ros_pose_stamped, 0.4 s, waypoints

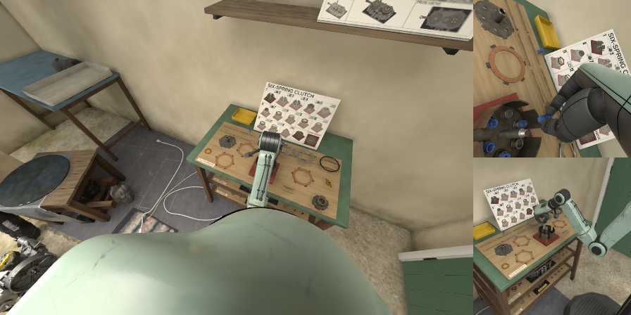R 581 80 130, 17 -29 -94, 87 49 1, 0, tips 19 43 149, 22 69 150, 8 53 78, -13 50 69. Base. Camera 58 20 767, 53 25 -81, 43 -90 0
pose: {position: {x: 0.5807, y: 0.0800, z: 0.1297}, orientation: {x: 0.500, y: 0.849, z: -0.082, w: 0.151}}
gripper: {position: 0.0000}
thumb: {thumb_x: 0.0194, thumb_y: 0.0427, thumb_z: 0.1487}
index: {index_x: 0.0215, index_y: 0.0694, index_z: 0.1503}
middle: {middle_x: 0.0083, middle_y: 0.0532, middle_z: 0.0780}
ring: {ring_x: -0.0133, ring_y: 0.0505, ring_z: 0.0688}
base: {forward: 0.0000, left: 0.0000, turn_left: 0.000}

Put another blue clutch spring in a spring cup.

pose: {position: {x: 0.5595, y: 0.0467, z: 0.1252}, orientation: {x: 0.522, y: 0.836, z: -0.090, w: 0.147}}
thumb: {thumb_x: 0.0202, thumb_y: 0.0485, thumb_z: 0.1473}
index: {index_x: 0.0225, index_y: 0.0629, index_z: 0.1484}
middle: {middle_x: 0.0082, middle_y: 0.0526, middle_z: 0.0786}
ring: {ring_x: -0.0132, ring_y: 0.0501, ring_z: 0.0693}
base: {forward: 0.0000, left: 0.0002, turn_left: 0.000}
